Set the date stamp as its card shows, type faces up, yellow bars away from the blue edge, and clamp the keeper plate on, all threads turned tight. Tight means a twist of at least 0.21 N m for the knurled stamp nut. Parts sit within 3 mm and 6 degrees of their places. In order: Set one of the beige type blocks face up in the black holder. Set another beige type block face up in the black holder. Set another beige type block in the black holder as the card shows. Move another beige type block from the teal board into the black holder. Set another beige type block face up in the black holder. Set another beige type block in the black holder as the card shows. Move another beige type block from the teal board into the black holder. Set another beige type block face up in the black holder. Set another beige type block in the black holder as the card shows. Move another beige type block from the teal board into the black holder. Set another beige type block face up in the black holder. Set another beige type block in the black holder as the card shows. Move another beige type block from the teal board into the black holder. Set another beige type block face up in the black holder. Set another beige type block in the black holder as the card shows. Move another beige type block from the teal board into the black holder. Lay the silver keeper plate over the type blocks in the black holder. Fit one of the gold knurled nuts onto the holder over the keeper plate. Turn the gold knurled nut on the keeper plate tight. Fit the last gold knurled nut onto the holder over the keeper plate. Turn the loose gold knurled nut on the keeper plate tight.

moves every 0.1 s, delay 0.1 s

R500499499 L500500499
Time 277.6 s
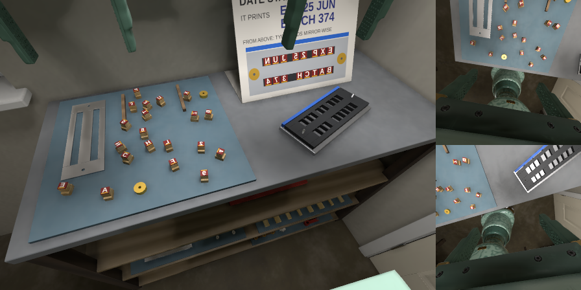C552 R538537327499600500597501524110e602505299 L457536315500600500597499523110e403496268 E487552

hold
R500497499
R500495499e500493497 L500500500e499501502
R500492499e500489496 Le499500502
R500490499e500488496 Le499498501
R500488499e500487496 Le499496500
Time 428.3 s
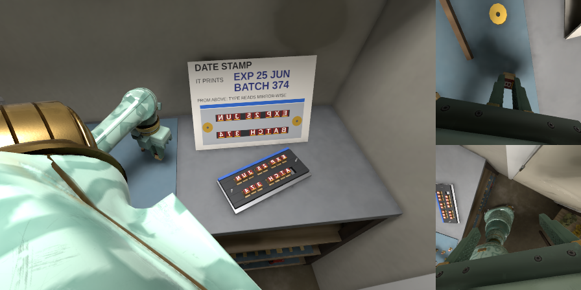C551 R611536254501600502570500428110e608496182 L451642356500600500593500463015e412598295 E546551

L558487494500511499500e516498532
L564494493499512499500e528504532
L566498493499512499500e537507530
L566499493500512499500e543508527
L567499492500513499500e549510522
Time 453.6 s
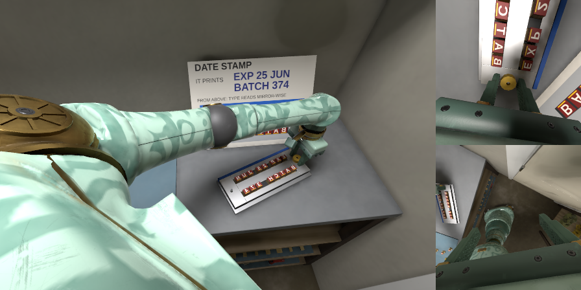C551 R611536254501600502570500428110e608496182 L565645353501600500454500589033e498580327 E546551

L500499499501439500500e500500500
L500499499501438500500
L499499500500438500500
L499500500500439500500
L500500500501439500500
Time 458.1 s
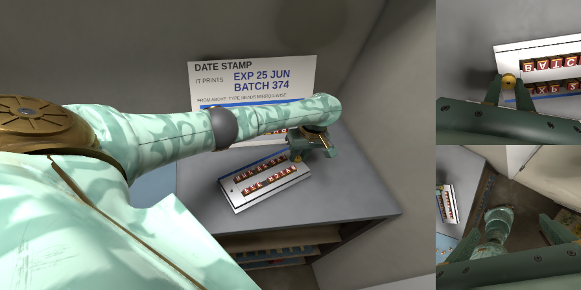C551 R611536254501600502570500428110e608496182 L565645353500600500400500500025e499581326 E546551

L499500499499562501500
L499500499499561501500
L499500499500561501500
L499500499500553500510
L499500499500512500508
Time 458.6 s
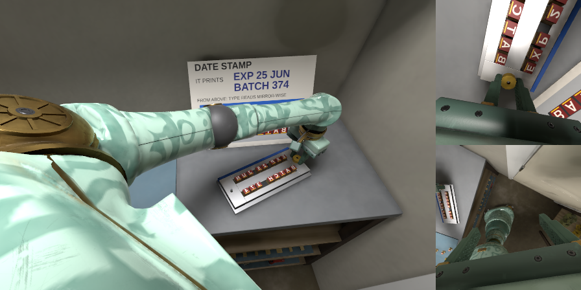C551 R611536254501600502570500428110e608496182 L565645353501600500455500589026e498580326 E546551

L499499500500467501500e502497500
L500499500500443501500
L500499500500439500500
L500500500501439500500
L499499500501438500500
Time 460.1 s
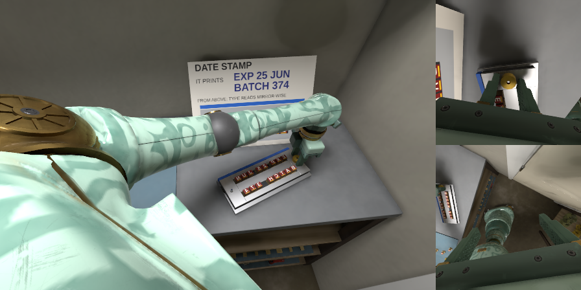C551 R611536254501600502570500428110e608496182 L565645353500600500523500403033e499582324 E546551

L499500500500439500500
L500499500501439500500
L500499499501439500500
L500500499500439500500e501502498
L499500500500438500500
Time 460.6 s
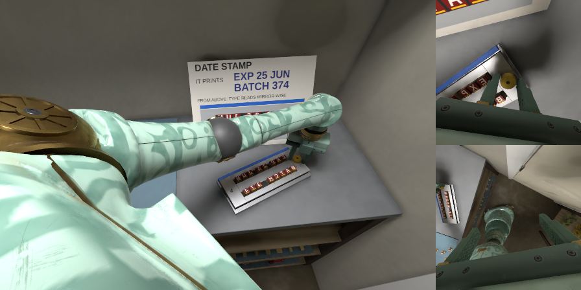C551 R611536254501600502570500428110e608496182 L565645353500600500597500478033e500584321 E546551

L499499501501438500500
L500499500501439500500
L500499499501444500500
L500500499500464500500
L500500500500486500500
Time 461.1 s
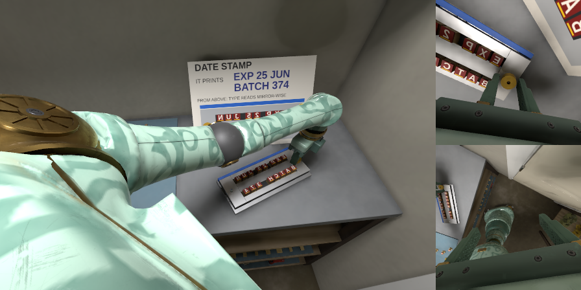C551 R611536254501600502570501428110e608496182 L565645353500600500568500574033e501585319 E546551

hold
hold
L500499499500525500467
L499500499500549500500
L499500499499560500500
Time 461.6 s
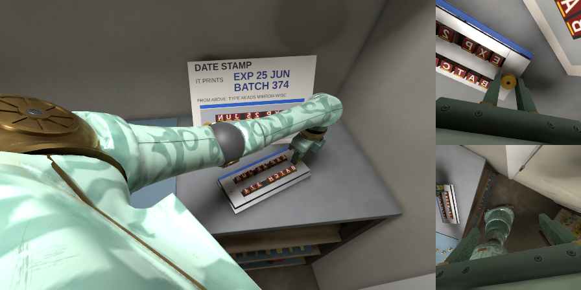C551 R611536254501600502570500428110e608496182 L565645353500600500580500561027e502585319 E546551

L499500500499561500500e496496508
L499500500499562500500
L499500500500562500500
L500500500499561500500
L500500500499561500500
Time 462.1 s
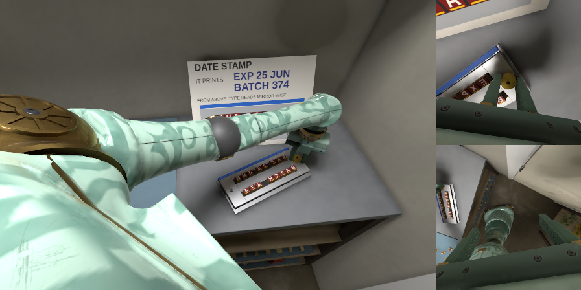C551 R611536254501600502570501428110e608496182 L565645353500600500589500455027e500584322 E546551

L500500500500561500500
L500500499500561500500
L500500499499561500500
L500500499499562500500
L500500499499561500500
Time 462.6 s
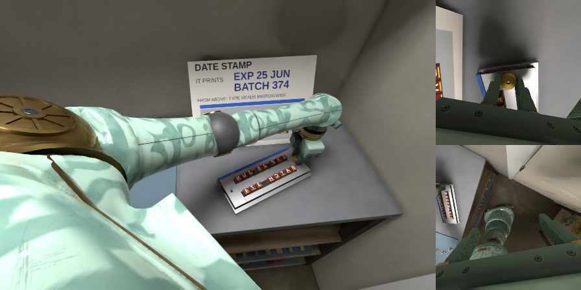C551 R611536254501600502570500428110e608496182 L565645353500600501499501400027e499582324 E546551

L500500499499561500500
L500500499499561500500
L500500499499562501500
L500500499499562501500
L500500499499561501500
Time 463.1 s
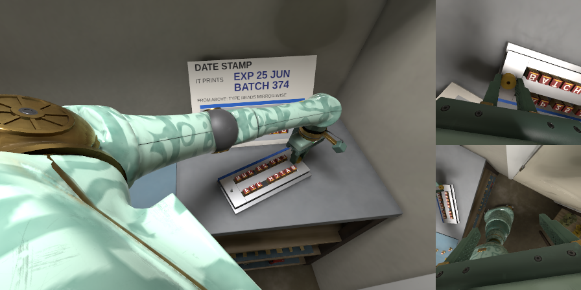C551 R611536254501600502570500428110e608496182 L565645353500600501410501457027e499581325 E546551

L499500499499561501500
L499500499499561501500
L499500499499561501500
L499500499500561501500e501494503
L499500499500562501500
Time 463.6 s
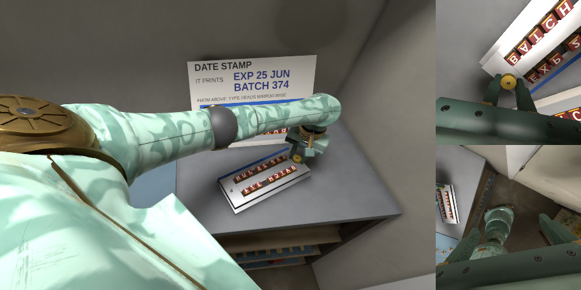C551 R611536254501600502570500428110e608496182 L565645353501600500422500562027e498580326 E546551

L499500499500553501510
L499500499500511501506
L499499499500467501500
L499499500500444500500
L500499500501439500500
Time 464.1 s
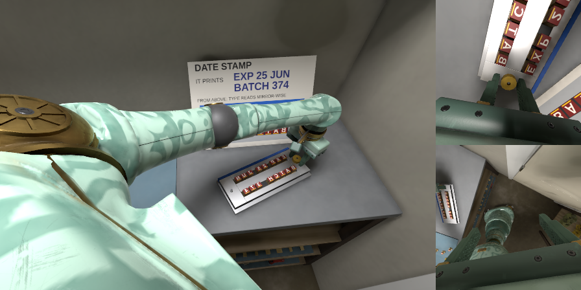C551 R611536254501600502570501428110e608496182 L565646353500600500436500577033e499579327 E546551

L500500500501438500500
L500499500501438500500
L499500500500439500500
L499500500500439500500
L499500499500439500500
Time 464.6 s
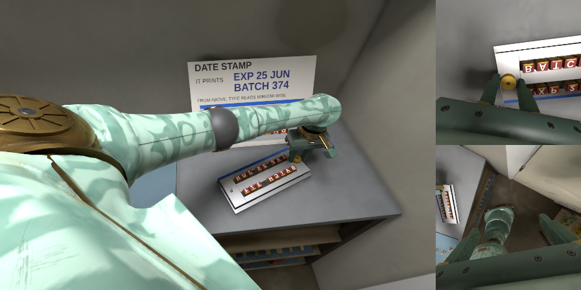C551 R611536254501600502570501428110e608496182 L565646353500600500403500476033e499581325 E546551

L500499500501439500500e500501500
L500499500501439500500
L500499500500439500500
L500499499500439500500
L499500499500439500500
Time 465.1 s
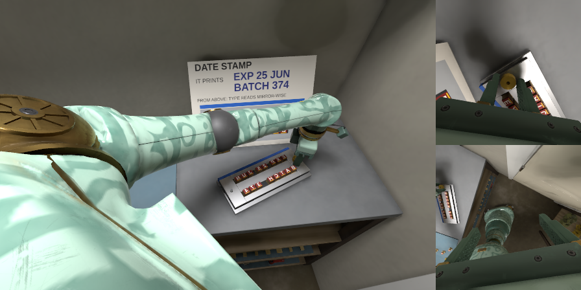C551 R611536254501600502570500428110e608496182 L565645353500600500479500402033e499582324 E546551

L500500500500439500500
L500500500500439500500
L500499500501439500500
L499499499501438500500e500503498
L499499499500439500500
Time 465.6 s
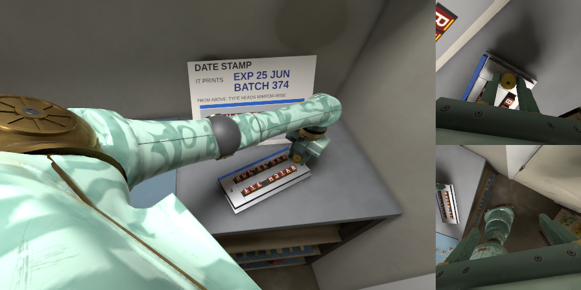C551 R611536254501600502570500428110e608496182 L565645353500600500578500438033e500583322 E546551

L499500500500439500500
L500500500500439500500
L500500500501439500500
L500499500501438500500
L500499499501443500500e501502497
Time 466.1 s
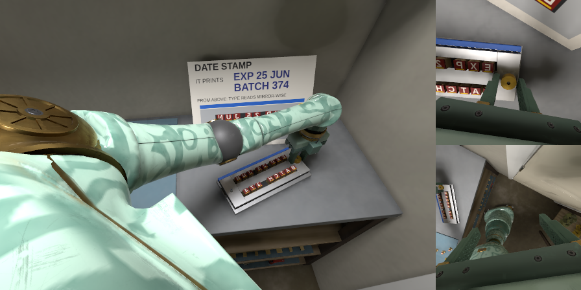C551 R611536254501600502570500428110e608496182 L565646353500600500590500543033e501585320 E546551

L499500499500464500500
L499500500500486500500
hold
hold
L500499500500525500467
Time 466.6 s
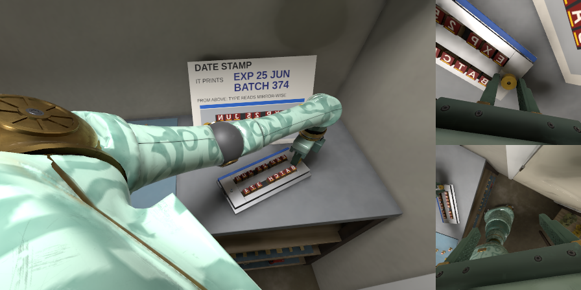C551 R611536254501600502570500428110e608496182 L565646353500600500563500578033e501585319 E546551

L500499500500550500500
L499499500500561500500
L500499500499562500500
L500500500499561500500
L500500500500561500500
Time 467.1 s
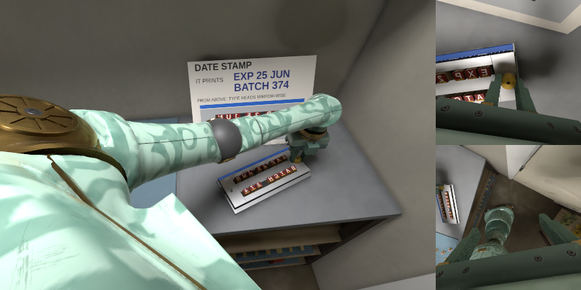C551 R611536254501600502570501428110e608496182 L565646353500600500600500498025e501584321 E546551

L500500500500561500500
L500500500499561500500
L500500500499562500500
L500500500500561500500
L500500500500562500500
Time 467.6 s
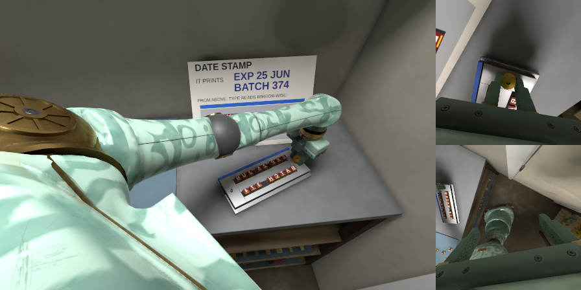C551 R611536254501600502570501428110e608496182 L565646353500600500542500409025e500583323 E546551

L500500500499561500500
L500500500499562500500
L500500500499561500500e499495505
L500500500500561500500
L500500499499561501500
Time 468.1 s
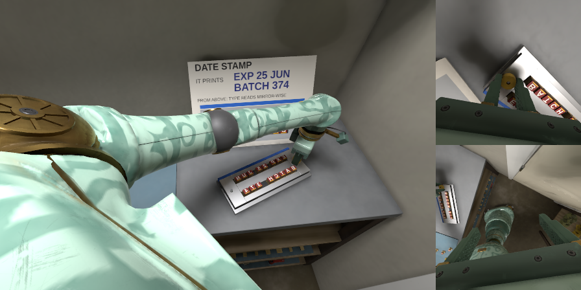C551 R611536254501600502570501428110e608496182 L565646353501600500437501422025e499582325 E546551

L500500499499561501500
L500500499499561500500
L500500499499561500500
L500500499499562500500
L499500499500562501500
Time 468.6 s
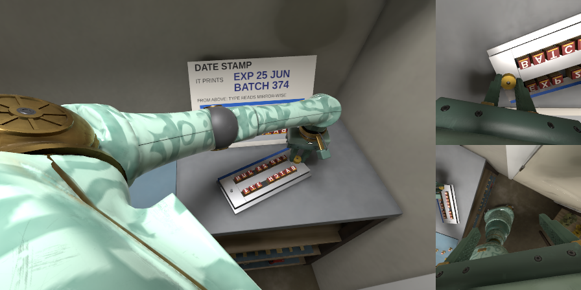C551 R611536254501600502570500428110e608496182 L565646353500600500402500522025e499580326 E546551

L499499499500561501500
L499500499499561501500
L499500499499553501510
L499499500500514500508
L499499500500471500500
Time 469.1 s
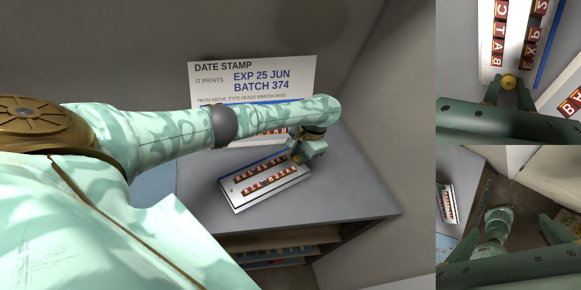C551 R611536254501600502570500428110e608496182 L566646353500600500463500593027e499579327 E546551

L499499500500448500500
L500500499500444501500e502499499
L500500500500443500500
L500499500501443500500
L499499500501444500500
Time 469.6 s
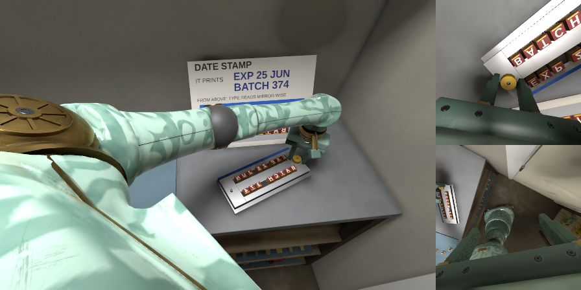C551 R611536254501600502570501428110e608496182 L565646353500600500404500529033e498580326 E546551

L500500499500444500500
L500500499500444500500
L500500500500443500500
L499499500500443500500
L499499500500443500500
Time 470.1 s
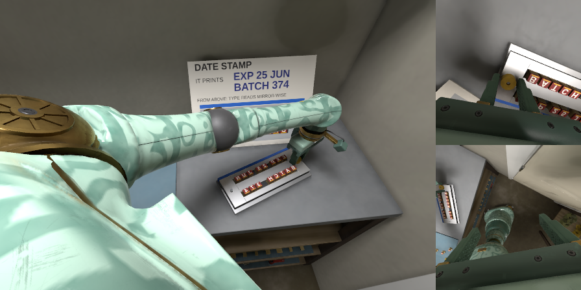C551 R611536254501600502570501428110e608496182 L565646353500600500426500433033e499581325 E546551

L500499500501444500500
L500500500501444500500e501499499
L500500499500444500500
L499499500500443500500
L499500499500443500500
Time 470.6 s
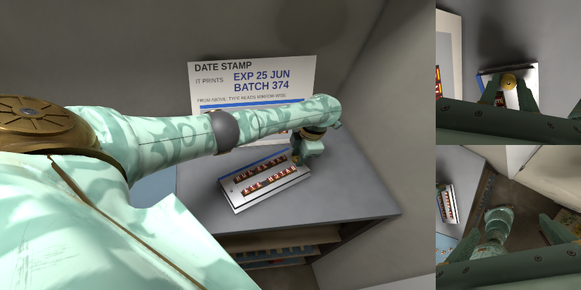C551 R611536254501600502570500428110e608496182 L565646353500600500519500402033e499582324 E546551

L500500499500444500500
L500499500500444500500
L500499500501444500500
L500499500501444500500
L500500499500444500500
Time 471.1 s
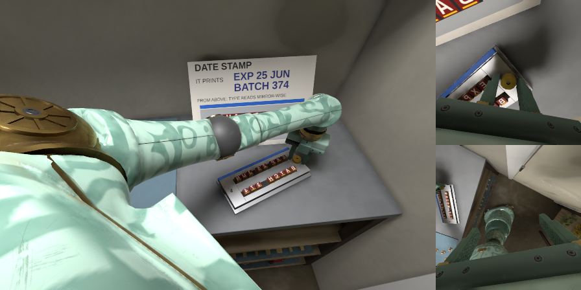C551 R611536254501600502570500428110e608496182 L565646353500600500594500465033e500583322 E546551

L499500500500443500500
L499500500501447500500e500502498
L500499500501467500500
L500499500500488500500
L500499500500498500500
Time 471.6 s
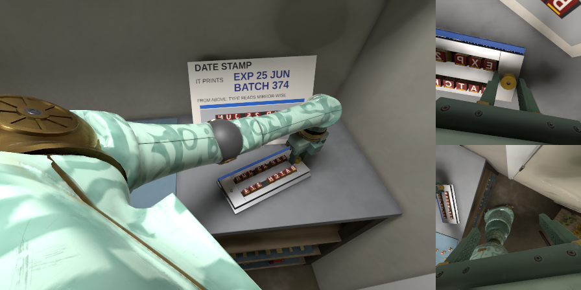C551 R611536254501600502570500428110e608496182 L565646353500600500590500544033e501584320 E546551

hold
hold
L500500499500500500467
hold
hold
L499499499
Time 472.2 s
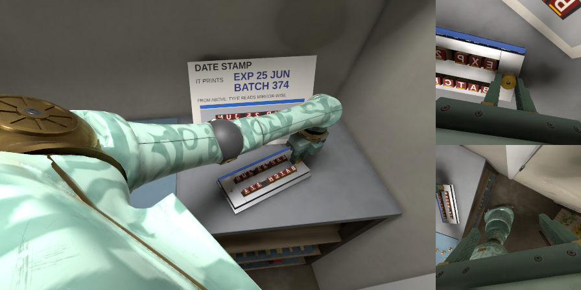C551 R611536254501600502570500428110e608496182 L566646353500600500589500545025e501584320 E546551

L499499499500504500500
L499499499500524500500
L499499499500546500500
L499499499499556500500
L500499499499559500500
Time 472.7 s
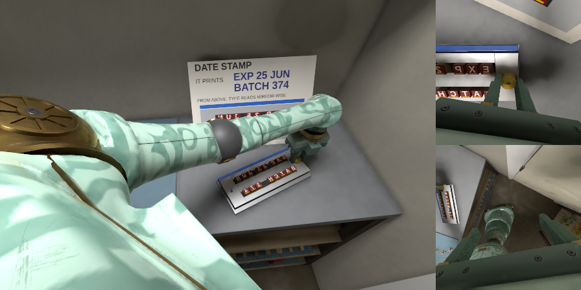C551 R611536254501600502570500428110e608496182 L565646353500600500597500524025e500584321 E546551

L500499499499559500500
L500499499499559500500
L499499499499559500500
L499499499499558500500
L500499499499559500500
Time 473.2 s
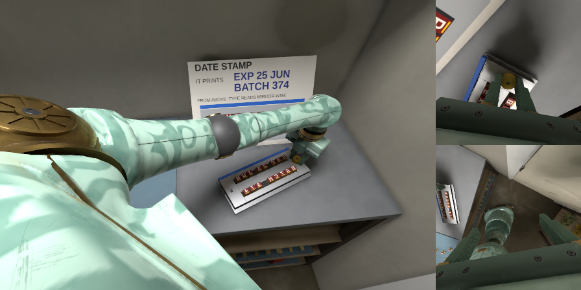C551 R611536254501600502570500428110e608496182 L565646353500600500568500426025e500583323 E546551

L500499499499559500500
L500500499499559500500
L500500499499558500500
L500500499499558500500
L500499499499559500500
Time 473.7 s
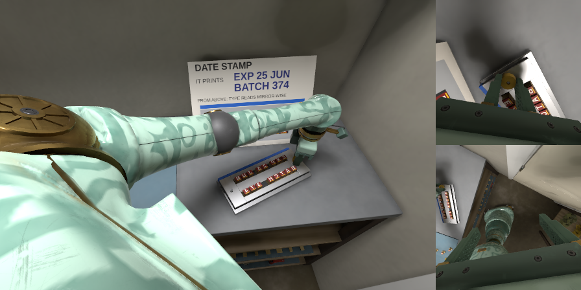C551 R611536254501600502570500428110e608496182 L565646353500600500468500405025e499582324 E546551

L499499499499559501500e499496505
L499500499499559501500
L499500499499559501500
L499500499499559501500
L499499499499559501500
